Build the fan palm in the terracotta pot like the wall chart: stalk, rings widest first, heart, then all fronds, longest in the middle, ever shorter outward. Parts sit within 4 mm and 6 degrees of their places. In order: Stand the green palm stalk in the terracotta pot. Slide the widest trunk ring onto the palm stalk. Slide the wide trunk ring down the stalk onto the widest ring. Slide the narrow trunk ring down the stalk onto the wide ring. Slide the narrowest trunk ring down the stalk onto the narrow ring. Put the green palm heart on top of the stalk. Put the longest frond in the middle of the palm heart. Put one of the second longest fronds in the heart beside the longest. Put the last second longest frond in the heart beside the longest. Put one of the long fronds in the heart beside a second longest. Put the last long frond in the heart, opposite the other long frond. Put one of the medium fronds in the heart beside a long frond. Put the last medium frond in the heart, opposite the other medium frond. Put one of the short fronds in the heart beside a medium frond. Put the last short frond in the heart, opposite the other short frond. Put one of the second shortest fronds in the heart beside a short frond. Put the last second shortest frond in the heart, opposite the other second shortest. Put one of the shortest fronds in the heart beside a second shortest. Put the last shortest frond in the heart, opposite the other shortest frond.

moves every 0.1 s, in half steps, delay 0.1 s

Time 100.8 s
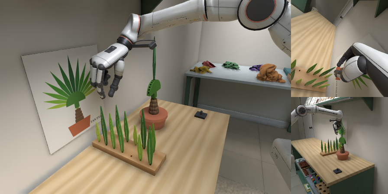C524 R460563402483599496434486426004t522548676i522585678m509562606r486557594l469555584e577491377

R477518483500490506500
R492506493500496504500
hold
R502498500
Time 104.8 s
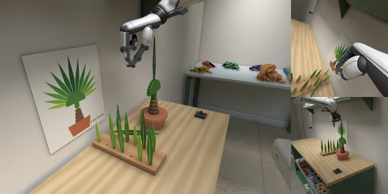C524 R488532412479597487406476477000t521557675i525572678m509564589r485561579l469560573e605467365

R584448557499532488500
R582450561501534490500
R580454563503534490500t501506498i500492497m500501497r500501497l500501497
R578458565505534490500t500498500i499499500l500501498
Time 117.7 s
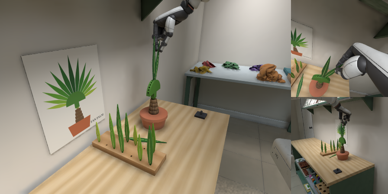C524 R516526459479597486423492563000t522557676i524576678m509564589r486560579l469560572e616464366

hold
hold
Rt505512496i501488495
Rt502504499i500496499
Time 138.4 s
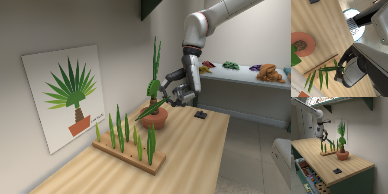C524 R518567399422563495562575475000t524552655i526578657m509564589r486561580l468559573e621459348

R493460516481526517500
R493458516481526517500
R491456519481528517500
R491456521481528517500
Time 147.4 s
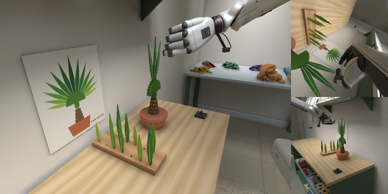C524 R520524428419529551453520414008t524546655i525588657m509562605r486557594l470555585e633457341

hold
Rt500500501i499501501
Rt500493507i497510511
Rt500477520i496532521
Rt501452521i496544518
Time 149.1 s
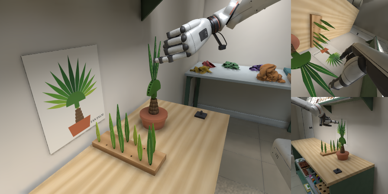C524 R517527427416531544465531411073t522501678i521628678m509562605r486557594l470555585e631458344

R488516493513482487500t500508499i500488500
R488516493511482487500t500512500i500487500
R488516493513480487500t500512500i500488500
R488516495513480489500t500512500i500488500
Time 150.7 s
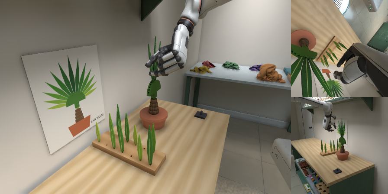C524 R506543420415552509533566432007t521543676i523581677m509562604r486557592l469556583e616462359

R486514495513480489500t500503501i499504501
R486514495513482487500t500502500i500498500m500500499
R486512497513482489500i500501500m500499500
R486512497515482489500i500501500
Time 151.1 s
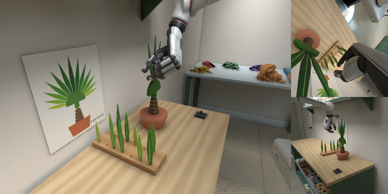C524 R503546418418557502546568443005t521547677i522585678m509562605r486557594l470556585e611464361

R486514497515482489500m500500501
R486514495513482487500
R486512495513482487500
R484512495513480489500
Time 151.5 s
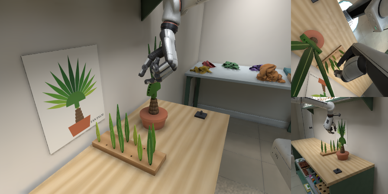C524 R500550417425565497561569461004t522548676i522585678m509562606r486557594l470556585e605466363

R484512497513480489500
R484514497513482489500
R484512495513482489500
R484512495515482487500
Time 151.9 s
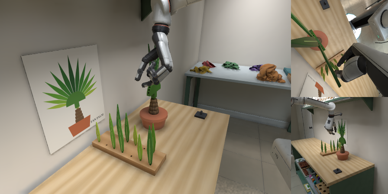C524 R496554416431572493572566477004t522548676i522585678m509562606r486557594l470556585e599469364

R484512497515482487500
R482512497513482489500
R482512495513482489500
R484510495515482489500
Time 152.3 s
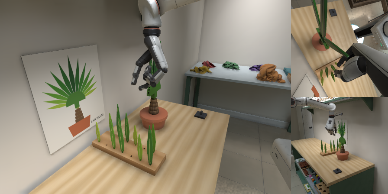C524 R493557416438578491579561494004t522548676i522585678m509562606r486557594l470556585e593472364

R482510495515480489500
R482510495513482487500
R482512495513482487500
R482510497515482489500
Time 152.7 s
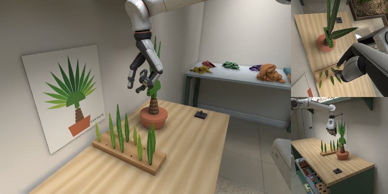C524 R489560415448585492584552514004t522548676i522585678m509562606r486557594l470556585e587476364

R482510497515482489500
R482510495515482487500
R480510495515484487500
R480510493515482489500
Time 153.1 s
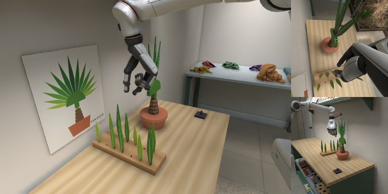C524 R485563414458590495585542531004t522548676i522585678m509562606r486557594l470556585e580480362

R480510495515482489500
R480510495515482487500
R480510495513482487500
R482510495513484489500
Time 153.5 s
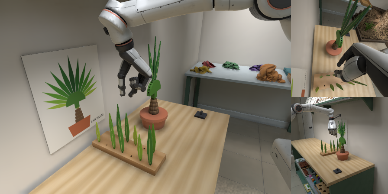C524 R480566414467594499583529547004t522548676i522585678m509562606r486557594l470556585e574485360

R482510495515482489500
R480510493515482487500
R480510493515484487500
R480510495515484487500
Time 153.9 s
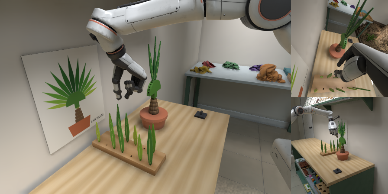C524 R477568413475597505579517559004t522548676i522585678m509562606r486557594l470556585e568490357

R482510495513484489500
R482508495513486489500
R484508495511486491500
R488506495509488491500
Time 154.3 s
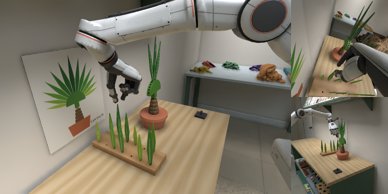C524 R472570412484598513571502570004t522548676i522585678m509562606r486557594l470556585e563496355

R494502498508492494500
R496500498506494496500
hold
hold
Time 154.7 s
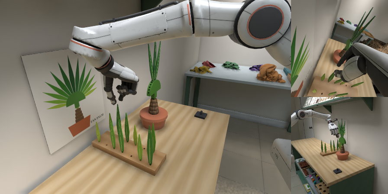C524 R470571412488598517567495574004t522548676i522585678m509562606r486557594l470556585e561499353

hold
hold
hold
R502500502
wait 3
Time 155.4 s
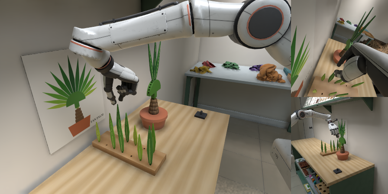C524 R470572412488598517567495574004t522548676i522585678m509562606r486557594l470556585e561499353

R504514500500500502500
R504534498
R502548498502500502500
R502554496t500502500i500498500
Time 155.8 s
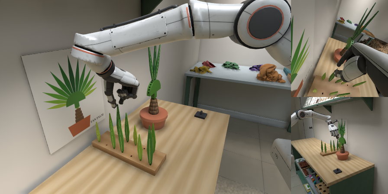C524 R471577412487598518567496574004t522548676i522585678m509562606r486557594l470556585e561499353

R502546496t500505500i500496500
R502530498i501495500
R502512500t500504500i501495500
R504502500t500504500i501495500
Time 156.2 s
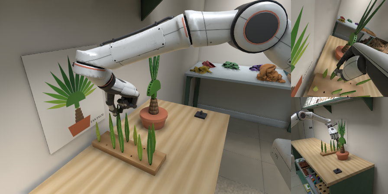C524 R470586411486597519567495574000t522552677i523581678m509562606r486557594l470556585e559501353

Rt500504500i500495500
Rt499504500i500495500
Rt500503499i500497499m500500499
Rt501509496i502491496m500500496r500500497l500500497
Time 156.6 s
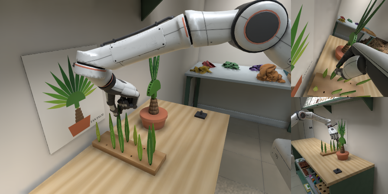C524 R471586411486597518567495574000t521555677i523577679m509562606r486557594l470556585e559501353

Rt502515494i503485493m500499495r500500496
Rt502516494i503484493m500500495r500500496l501500496
Ri502485494m500500495r500500496l501501496
Rm500500495r500500496
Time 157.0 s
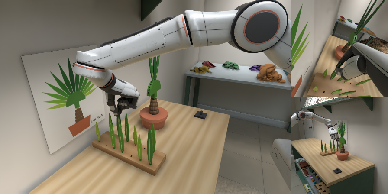C524 R471586411486597518567495574000t522556676i524576677m509562600r486557590l470556581e559501353

Rm500500496r500501496l501501497
Rm500500496r500501496l500501497
Rm500500496r500501496l500501497
Rm500500496r500501496l500501497
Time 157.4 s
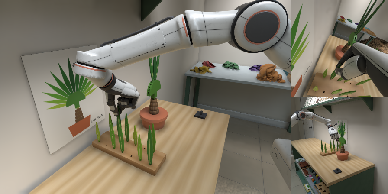C524 R471586411486597518567495574000t522556676i523576677m509562595r486558585l470558577e559501353

R502494500m500501496r499501496l500501497
R502478502
R506456506500498500500m500501497r499502498l500501498
R523438515498492500500
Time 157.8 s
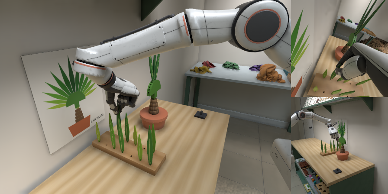C524 R471583411486597518567495574000t522556676i523576677m509563590r486559581l469559573e560501353

R544430523494486500500
R564426524490482501500
R575426517488480501500
R585430509486478501500
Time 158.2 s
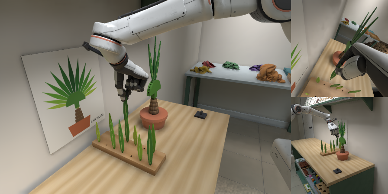C524 R481568416484598512558500582000t522556676i523576677m509563589r485560580l469559572e571486354

R590434504484478501500
R593436508482478501500
R593438514480476503500
R584446523480474503500
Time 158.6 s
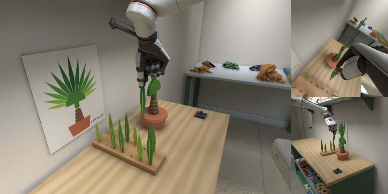C524 R500554417481598496542512590000t522556676i523576677m509563589r485560580l469559572e594468352

R572452532484474505500
R559458538486476505500
R551464543488476505500
R545468545490476507500
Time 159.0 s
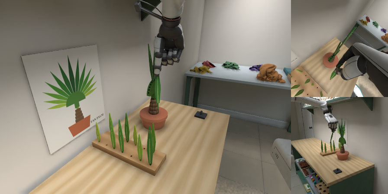C524 R513546422480596482525523594000t522556676i523576677m509563589r485560580l469559572e611462351

R539470544493478508500
R537472544495480508500
R533476546495480508500
R531478546497478510500
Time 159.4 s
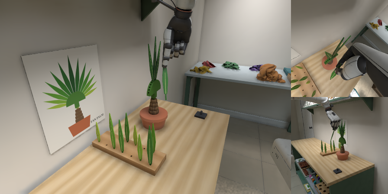C524 R522539433478593470505531595000t522556676i523576677m509563589r485560580l469559572e617460353

R527478546497478512500
R525478547499480512500
R521480547499480512500
R517482545499480512500
